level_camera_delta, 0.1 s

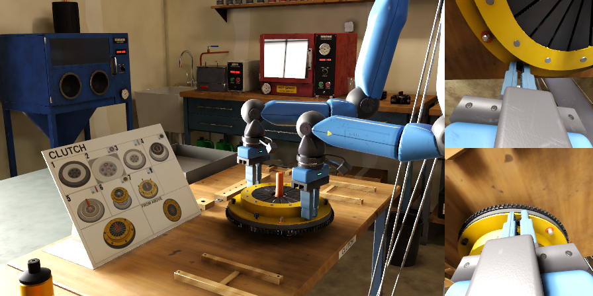R 89 441 1383, 0 100 0, 72 0 69, 11. L 215 440 1141, 0 100 0, 72 0 70, 11. Base. Camera 1343, 0 23 97, 100 1 0

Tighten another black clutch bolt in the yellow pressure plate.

R504500501499559500489 L497500499500559500489 B500500500
